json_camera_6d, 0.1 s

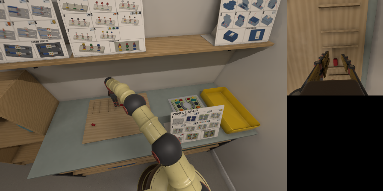R -267 74 1028, 0 64 77, -18 -75 63, 44. Base. Camera 903, 0 -64 -77
{"arm": {"position": [-0.267, 0.074, 1.028], "rotation": [-0.983, 0.141, -0.119, -0.185, -0.755, 0.630], "gripper": 0.044}, "base": [0.000, 0.000, 0.000]}

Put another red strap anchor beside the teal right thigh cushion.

{"arm": {"position": [-0.265, 0.074, 1.028], "rotation": [-0.983, 0.141, -0.119, -0.184, -0.755, 0.629], "gripper": 0.044}, "base": [0.000, 0.000, 0.000]}
